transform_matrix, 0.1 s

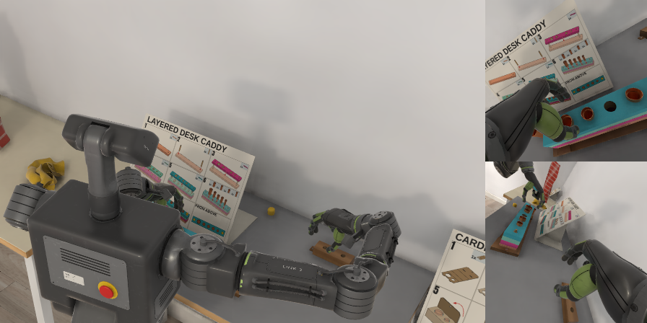R 438 -399 174, 12 33 -94, 46 81 35, 50, tips 15 14 125, 24 80 126, 7 79 126, -10 40 66, -21 39 59. L 410 45 129, 9 -16 -98, -99 12 -11, 59, tips 15 -9 124, 24 -83 126, 7 -83 125, -10 -41 63, -22 -40 57. Base. Camera -853 -616 1300, 78 28 -57, 36 -93 4
right matrix: -0.878 0.464 0.120 0.438 0.476 0.814 0.333 -0.399 0.057 0.349 -0.935 0.174; gripper: 0.050; thumb: 0.015 0.014 0.125; index: 0.024 0.080 0.126; middle: 0.007 0.079 0.126; ring: -0.010 0.040 0.066; little: -0.021 0.039 0.059
left matrix: -0.135 -0.987 0.091 0.410 -0.980 0.120 -0.158 0.045 0.145 -0.111 -0.983 0.129; gripper: 0.059; thumb: 0.015 -0.009 0.124; index: 0.024 -0.083 0.126; middle: 0.007 -0.083 0.125; ring: -0.010 -0.041 0.063; little: -0.022 -0.040 0.057
base: 0.000 0.000 0.000

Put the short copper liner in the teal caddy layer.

right matrix: -0.878 0.464 0.120 0.438 0.476 0.814 0.332 -0.398 0.056 0.348 -0.936 0.174; middle: 0.007 0.080 0.125; little: -0.021 0.040 0.059
left matrix: -0.259 -0.956 0.135 0.426 -0.965 0.253 -0.062 0.091 0.025 -0.146 -0.989 0.133; ring: -0.010 -0.041 0.065
